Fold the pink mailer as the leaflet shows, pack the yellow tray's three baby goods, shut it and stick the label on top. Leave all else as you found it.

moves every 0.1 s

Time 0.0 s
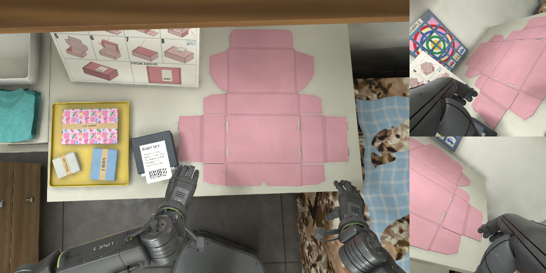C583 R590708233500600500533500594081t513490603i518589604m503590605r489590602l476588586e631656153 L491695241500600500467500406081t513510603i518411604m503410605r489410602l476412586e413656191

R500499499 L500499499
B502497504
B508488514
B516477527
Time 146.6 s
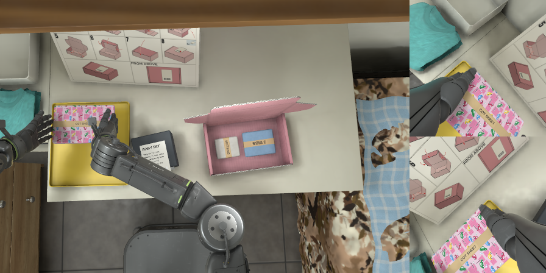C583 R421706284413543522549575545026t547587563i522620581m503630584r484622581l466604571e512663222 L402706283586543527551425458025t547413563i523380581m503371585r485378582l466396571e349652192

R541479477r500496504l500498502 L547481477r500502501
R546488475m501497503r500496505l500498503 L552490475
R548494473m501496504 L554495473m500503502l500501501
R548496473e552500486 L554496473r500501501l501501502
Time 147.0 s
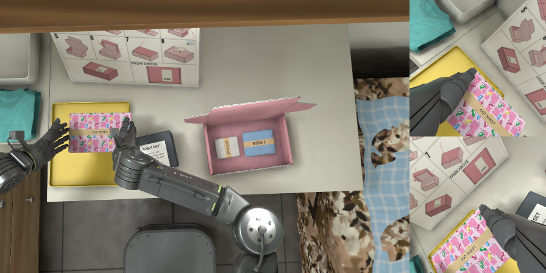C583 R438700276413543523549575545025t547587563i522620581m503629585r485622581l466603571e531661220 L419700275586543527551425458025t547413562i523380581m504371585r485378582l466397572e350649193

R547496473m501496504l500498502e553498482 L554497473500500498500r500502500
R547496473m501496505r501496504e551497479 L554498473m500501502l501501501
R548496473500498502500m501497504e549497476 L554498473m500501502r500502500l500502502
R545497474m501496504l501498502 L551498474r500501500l500501501
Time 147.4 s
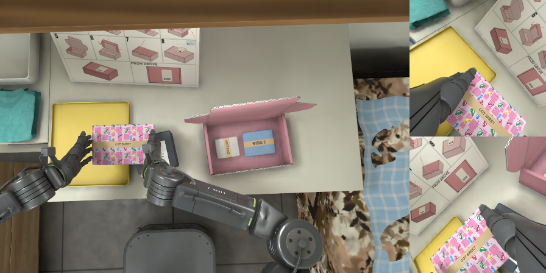C583 R453699268413543522548575545025t547587563i522620581m504629586r485621582l466603572e550660213 L435699267586543527551425458025t547413562i523380581m504370584r485378580l467397572e354649198

R531498481l501499501 L536498481m501504505r501503503l499500500
R514498490m500497503 L519498490l499500499
Rm500497504l500500501 Lm501505506r501504504l499500499
Rm500496504r500497503 Lm501506507r501504505l499500498
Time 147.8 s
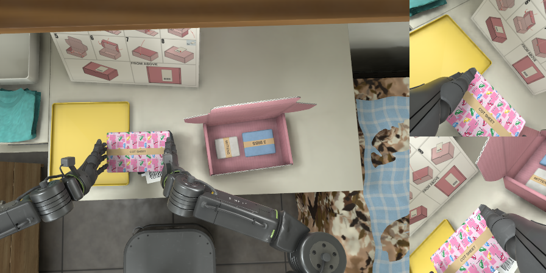C583 R464698263412543522548575545025t547587563i522620581m504628586r485621582l467602572e558659209 L446699262586543527551425458026t547413562i523380581m504369583r485377579l467399574e358651201

Rm500497504 Ll499499498
Rl500500501 Ll499499497
L504499498m500506506r500504505l499498496
Rr500497504 Lr500504505l499498496 B500499500
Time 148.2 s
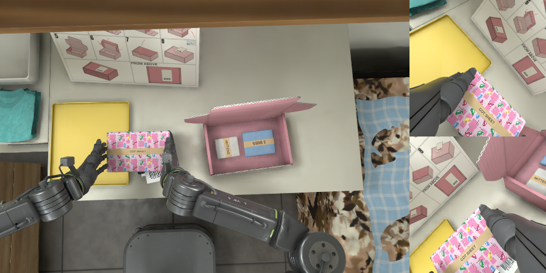C583 R464698263412543521548575545025t547587563i522620581m504629585r485622582l467603572e558659209 L446699262586543527551425458025t547413562i523380581m504370584r485378580l467399575e358651201

Rm500495505 Lm500506507l499497495 B500498500
Lm500506507r500504505l500498497 B500496501
Rm500495504 Lr500504505 B500495501
Rm500496504 Lm500507507r500503504 B499494501
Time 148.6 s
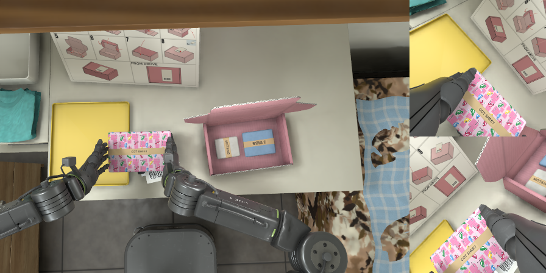C583 R465698263412543521548575545026t547587563i522620581m504630585r485623581l467602574e559659209 L447699262586543527551425458025t547413562i523380581m504370585r485378581l467398574e359651201

Rl500501498 Lr500505506 B499493501
R498498498m500495505 Lm499506506 B499492502
Rr500495505 Lm499506506 B499491502
Rm500495506 B499490502
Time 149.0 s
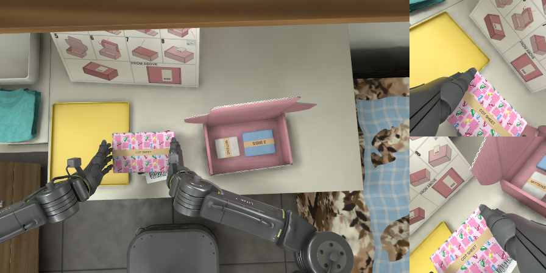C583 R468698263412543521548575545026t547587563i522620581m504630584r485623581l467601574e562659209 L450699262586543528551425458025t547413563i523380581m504371586r485378582l467398574e362651200

Rm500495506 Lr501504505 B499489501
B499489501
Rm500494506r501495505 Lr501503504 B499490502
Lr501504504 B500490502
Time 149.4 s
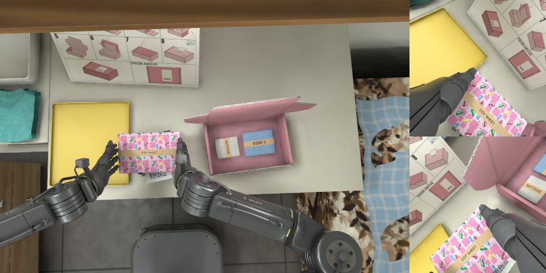C583 R472698262412543521547575546026t547587563i522620581m504630585r485622581l467601574e566659209 L454699261586543528552425459025t547413562i523380581m503371586r485378582l467398574e366651199

Rm500494507 B500490502
Rr501495506 Lm500506506 B499491502
B499492501
Rl499502497 Lr502504504 B499493501
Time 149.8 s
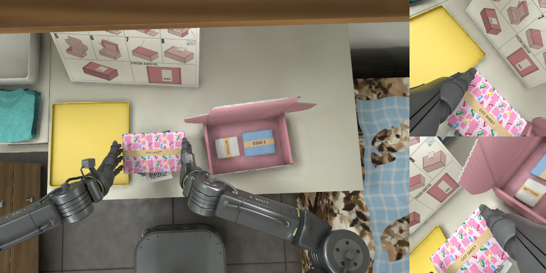C583 R475699263412543520547575546026t547587563i522620581m504630585r485622581l467601574e570659209 L457699261585543529552425459025t547413562i523380581m503371586r485378582l467398574e370651199

B500493501
B500495501
Rl499502498 Lr501505504 B500496501
hold
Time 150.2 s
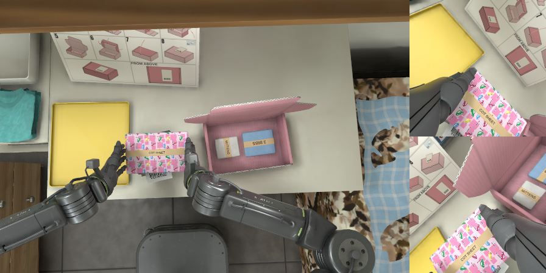C583 R477698262412543520547575546025t547587563i522620581m504629585r485622582l467602574e572659210 L459699261585543529552425459025t547413562i523380581m504371585r486378582l467398574e372651198

Rl499502497 Lr501505505
B500499500
Rr501494506l500501498 Lr501505506 B499497500
Rm500494506l500502497 Lm500506507l499498497 B499496500
